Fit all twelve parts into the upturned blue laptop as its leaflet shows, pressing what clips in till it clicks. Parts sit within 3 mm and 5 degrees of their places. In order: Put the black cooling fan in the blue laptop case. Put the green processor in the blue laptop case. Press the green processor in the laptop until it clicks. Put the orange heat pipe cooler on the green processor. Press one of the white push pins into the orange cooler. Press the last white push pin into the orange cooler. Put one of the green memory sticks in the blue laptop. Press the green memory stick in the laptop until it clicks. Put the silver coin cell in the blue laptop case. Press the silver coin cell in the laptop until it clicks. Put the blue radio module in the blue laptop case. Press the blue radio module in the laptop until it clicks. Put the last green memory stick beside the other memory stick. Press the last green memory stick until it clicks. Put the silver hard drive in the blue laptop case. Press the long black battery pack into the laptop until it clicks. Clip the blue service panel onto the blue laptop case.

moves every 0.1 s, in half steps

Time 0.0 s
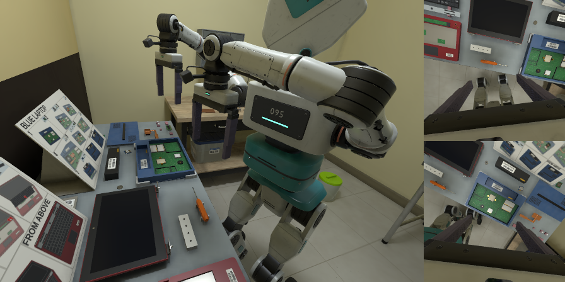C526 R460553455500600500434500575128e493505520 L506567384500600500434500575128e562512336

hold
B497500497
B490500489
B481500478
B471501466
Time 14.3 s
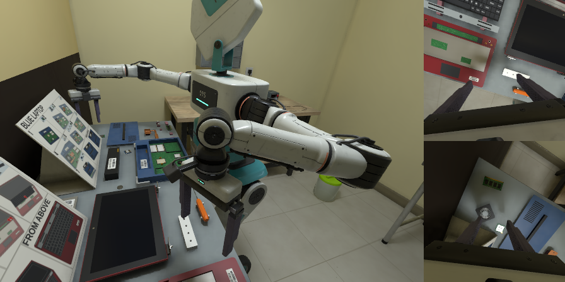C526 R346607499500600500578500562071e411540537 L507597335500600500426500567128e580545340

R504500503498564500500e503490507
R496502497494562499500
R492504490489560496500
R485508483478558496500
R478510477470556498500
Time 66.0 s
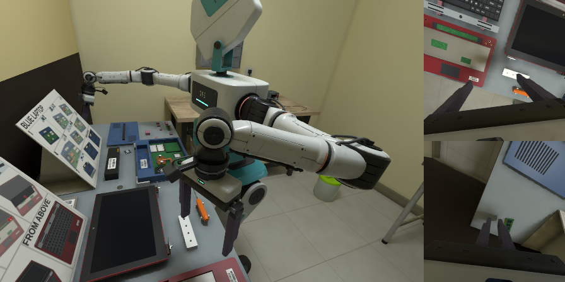C526 R326615513478595480567500426019e414548544 L507597335500600500426500567128e580545340

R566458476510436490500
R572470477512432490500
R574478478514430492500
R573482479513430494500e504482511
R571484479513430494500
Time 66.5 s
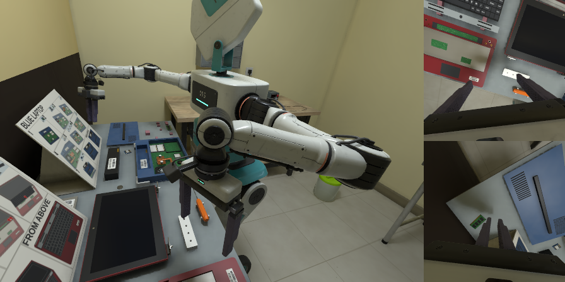C526 R346608507496599484599501483019e416544549 L507597335500600500426500567128e580545340

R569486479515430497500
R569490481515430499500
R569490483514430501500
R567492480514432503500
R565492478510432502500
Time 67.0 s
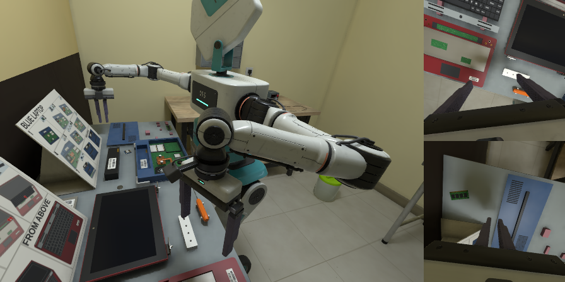C526 R365605501500600498587501549019e418542553 L507597335500600500426500567128e580545340

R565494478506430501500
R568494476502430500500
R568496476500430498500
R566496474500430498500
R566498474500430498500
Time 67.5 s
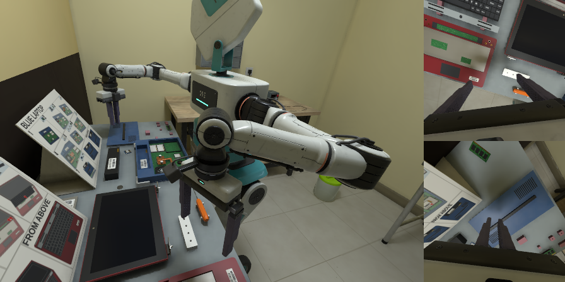C526 R383603494499600500536500593019e421543558 L507597335500600500426500567128e580545340

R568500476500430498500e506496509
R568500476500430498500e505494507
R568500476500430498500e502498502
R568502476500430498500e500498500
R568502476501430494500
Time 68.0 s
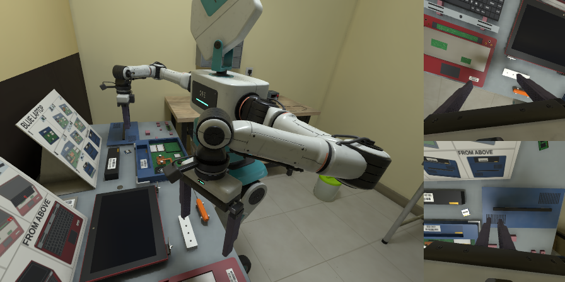C526 R402604487500600501469499595019e422542559 L507597335500600500426500567128e580545340

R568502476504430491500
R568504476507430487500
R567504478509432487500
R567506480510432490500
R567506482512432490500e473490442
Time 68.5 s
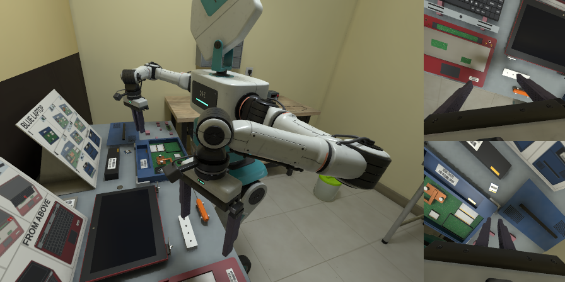C526 R421605481506599511416499554019e416541550 L507597335500600500426500567128e580545340

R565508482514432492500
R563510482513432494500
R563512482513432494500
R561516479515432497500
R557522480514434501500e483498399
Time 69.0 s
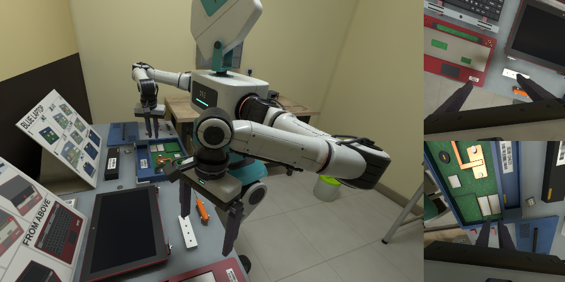C526 R438608475497596527401500490019e409540527 L507597335500600500426500567128e580545340

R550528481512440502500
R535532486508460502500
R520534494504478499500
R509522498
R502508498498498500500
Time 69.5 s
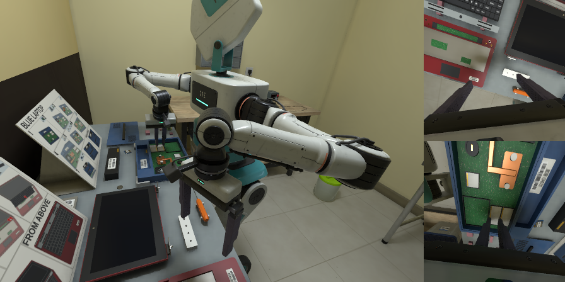C526 R445616473488594531407500463019e407543511 L507597335500600500426500567128e580545340

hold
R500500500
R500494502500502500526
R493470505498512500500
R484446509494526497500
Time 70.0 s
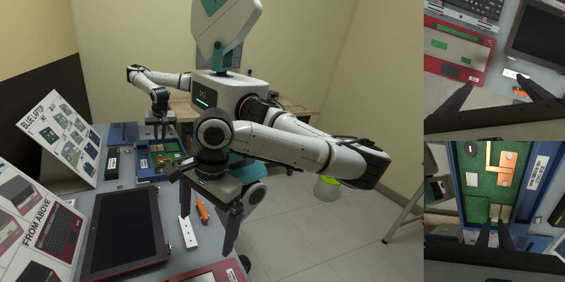C526 R444611473490595529405500469025e407542513 L507598335500600500426500567128e580545340

R473446515491546496500
R462458519488562498500
R455470520488568500500e518486597
R453478520487568502500
R451482519487566504500
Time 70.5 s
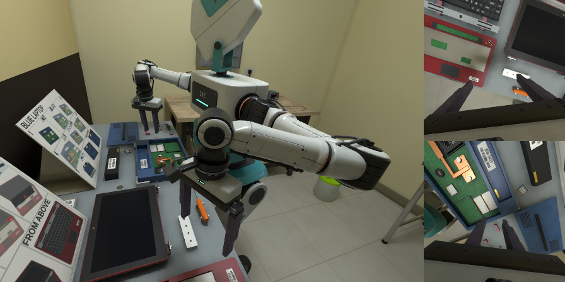C526 R433601479506598518404500528045e411538537 L507597335500600500426500567128e580545340

R450486519487566506500
R448488516488568508500
R444488516488568510500
R442492515490566510500
R442494515492566511500
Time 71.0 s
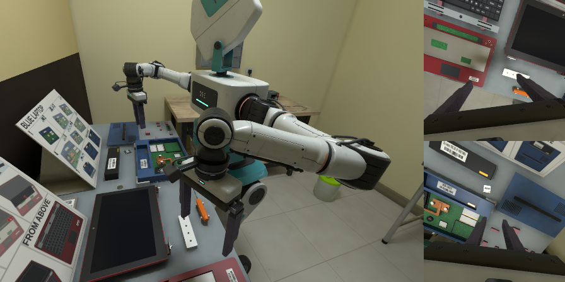C526 R418598484505600503442501581045e420540555 L507597335500600500426500567128e580545340

R440494517496568511500e517498526
R438494517498568508500e512498521
R438496517499568504500e506500509
R438498517500568502500e503500505
R436498516500568502500e502498502
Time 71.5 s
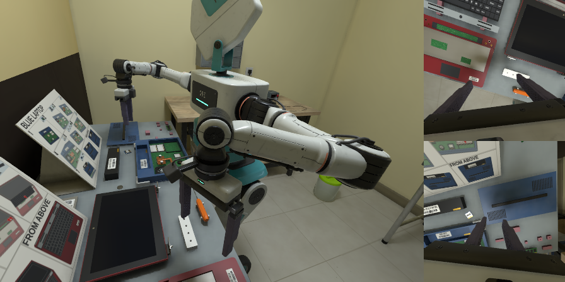C526 R400597488500600500505500600045e423540560 L507597335500600500426500567128e580545340

R436500516500568500500
R434500514500568500500
R432502513502570502500
R432502513502570502500
R432504513500568500500
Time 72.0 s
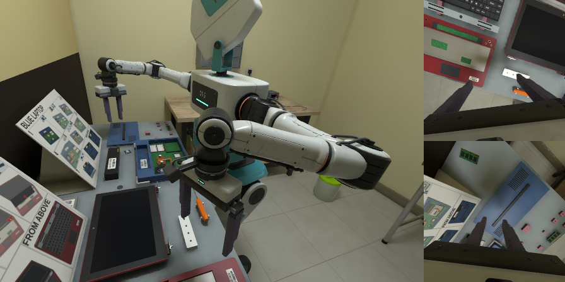C526 R381597493501600500567500575045e421540557 L507597335500600500426500567128e580545340

R431506511496568499500
R429506507493568497500
R429506507491566496500
R427508506488566498500e491500484
R426510504486568499500e491498484
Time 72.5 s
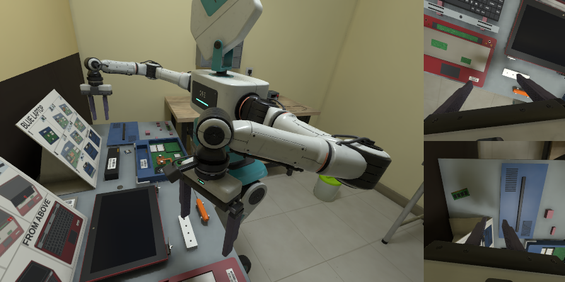C526 R361599495502599490598500518045e417541551 L507597335500600500426500567128e580545340

R424512504485568501500e491502484
R422514503485566503500e491506484
R420516503485566503500
R416520502487568506500
R416526502486566510500
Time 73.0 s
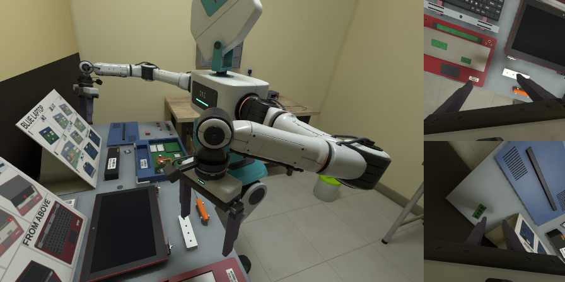C526 R339604497490597479589499454045e414542544 L507597335500600500426500567128e580545340

R418534503488564510500
R424540504490558510500
R445542500494540509500
R467538500497522506500
R485522501499510504500
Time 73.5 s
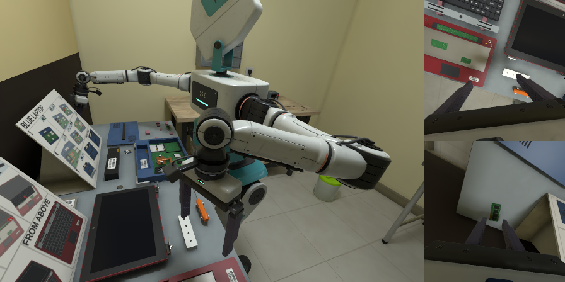C526 R324615498476595479564499423045e411547538 L507597335500600500426500567128e580545340

R496508499
hold
hold
R500516498
R500534498
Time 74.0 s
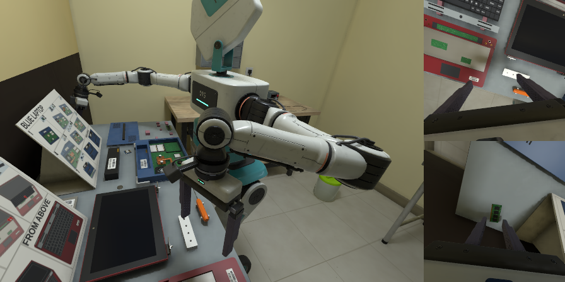C526 R324617497475595480563500423045e411548538 L507597335500600500426500567128e580545340

R500534498
R500524498
R500514498
R500508500500500502474
hold
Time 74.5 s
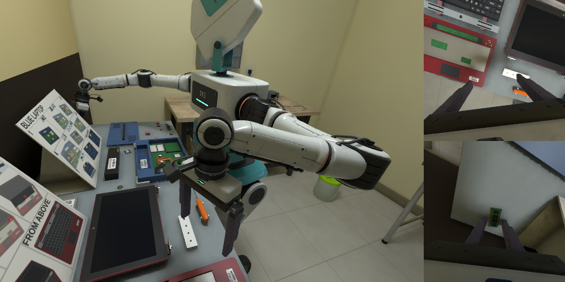C526 R324622497474594479564501423044e411551538 L507597335500600500426500567128e580545340

R500502502
hold
R504498501
R527482505500492498500
R553464512503482496500
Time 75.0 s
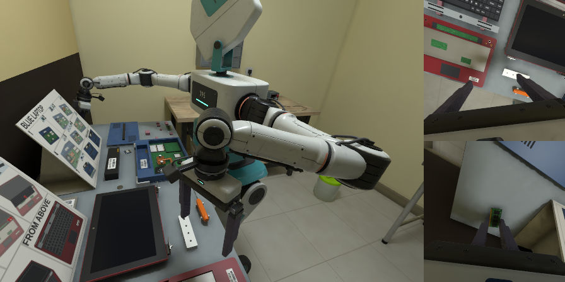C526 R328620498476595479567501426029e412550541 L507598335500600500426500567128e580545340

R581462514505466495500
R600468509508448491500
R605476506510436490500
R604480502514432490500e521486530
R598484500516430493500e516486523
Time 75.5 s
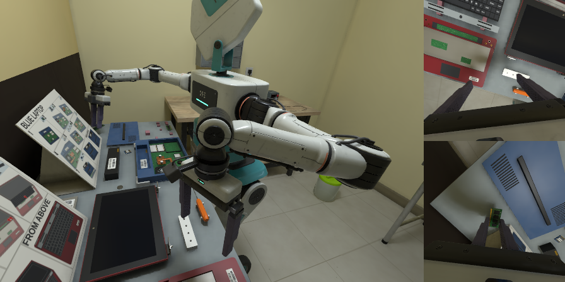C526 R355612499492598480596502471029e420546557 L507597335500600500426500567128e580545340

R592488499516430493500
R588490499515430495500
R582490496515430499500
R578490495514430501500
R574492496514430503500
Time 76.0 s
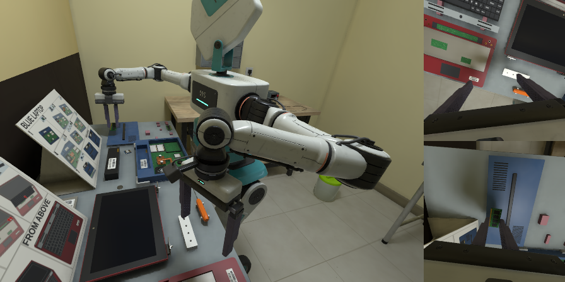C526 R378610498501600494593501537029e424544561 L507597335500600500426500567128e580545340

R571494493511430504500
R569496491509430504500
R568496487506430501500
R568496487502430498500
R566496484500430498500e507492505
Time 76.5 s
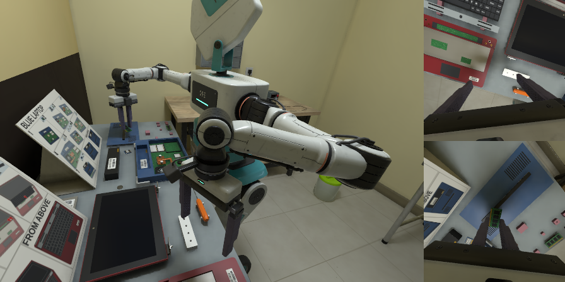C526 R397608495500600500548500587029e426545564 L507597335500600500426500567128e580545340

R562498483500430498500
R561498481500430498500
R559498481500430498500
R557498480498430498500
R557500480498430498500
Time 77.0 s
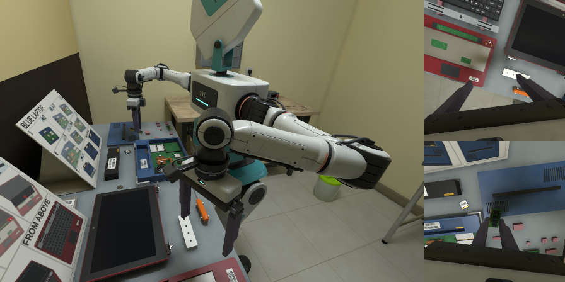C526 R414608490500600500482500598029e426544564 L507597335500600500426500567128e580545340

R555502480501430496500
R553502480503432493500
R553502480506432489500e473488460
R551502479508432489500
R549502479510432490500
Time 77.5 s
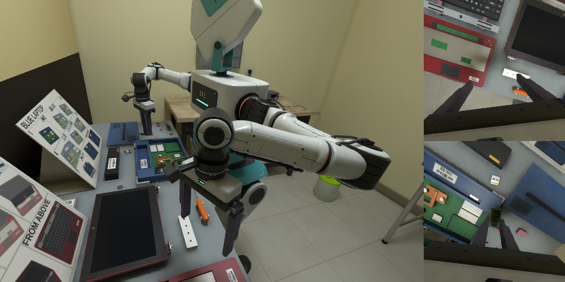C526 R428608484506600507424500565029e420542555 L507597335500600500426500567128e580545340

R547504480512432490500
R543504480514432492500
R541504477513432494500
R539508477515432497500
R537510477515432499500e477494400
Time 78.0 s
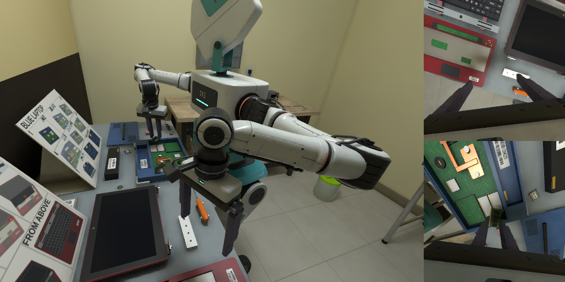C526 R440610478501597525400500504029e410541532 L507597335500600500426500567128e580545340

R531512475512436500500e487494400
R525514476512442502500e491502411
R519522483508458502500e496510434
R510528490504476501500e502512458
R505518495502490500500
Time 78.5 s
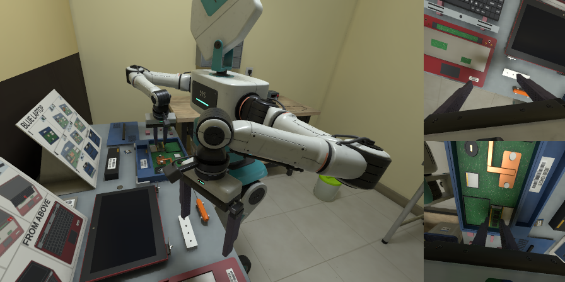C526 R445616473488594531407500463029e407542511 L507598335500600500426500567128e580545340

hold
R500498500498500500500
hold
hold
R498510500
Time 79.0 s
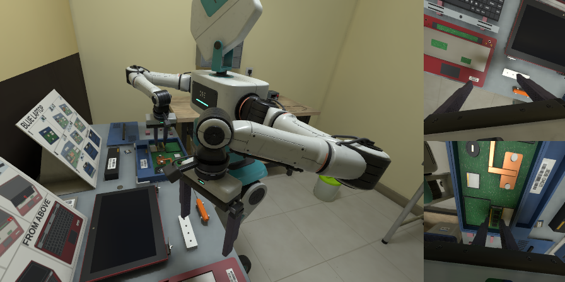C526 R445616473488595530407500463029e407543511 L507597335500600500426500567128e580545340

R498518502
R500516502
R500510500500500500510
R500506500500500500509
hold
